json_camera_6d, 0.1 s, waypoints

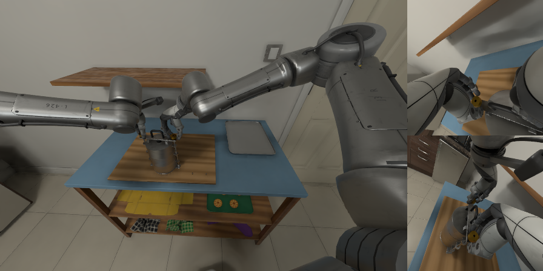R -122 0 556, 1 78 62, -88 -29 38, 26, tips 15 29 134, 26 72 136, 7 72 135, -11 44 69. L -257 -11 567, 1 78 62, 60 50 -63, 27, tips 15 -29 134, 26 -72 135, 7 -72 135, -11 -44 70. Base. Head -14 38. Camera 553, 0 -79 -62
{"right": {"position": [-0.122, 0.000, 0.556], "rotation": [-0.476, 0.550, -0.687, -0.879, -0.291, 0.377], "gripper": 0.026, "thumb": [0.015, 0.029, 0.134], "index": [0.026, 0.072, 0.136], "middle": [0.007, 0.072, 0.135], "ring": [-0.011, 0.044, 0.069]}, "left": {"position": [-0.257, -0.011, 0.567], "rotation": [0.801, -0.379, 0.463, 0.599, 0.496, -0.629], "gripper": 0.027, "thumb": [0.015, -0.029, 0.134], "index": [0.026, -0.072, 0.135], "middle": [0.007, -0.072, 0.135], "ring": [-0.011, -0.044, 0.070]}, "base": [0.000, 0.000, 0.000], "head": [-0.241, 0.662]}

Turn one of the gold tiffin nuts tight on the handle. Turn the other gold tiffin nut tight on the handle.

{"right": {"position": [-0.122, -0.001, 0.555], "rotation": [-0.472, 0.544, -0.694, -0.882, -0.292, 0.371], "gripper": 0.025, "thumb": [0.016, 0.030, 0.134], "index": [0.026, 0.072, 0.135], "middle": [0.007, 0.072, 0.136], "ring": [-0.011, 0.044, 0.070]}, "left": {"position": [-0.257, -0.010, 0.567], "rotation": [0.793, -0.379, 0.477, 0.610, 0.493, -0.621], "gripper": 0.026, "thumb": [0.015, -0.029, 0.134], "index": [0.026, -0.072, 0.135], "middle": [0.006, -0.072, 0.136], "ring": [-0.011, -0.044, 0.070]}, "base": [0.000, 0.000, -0.001], "head": [-0.238, 0.661]}
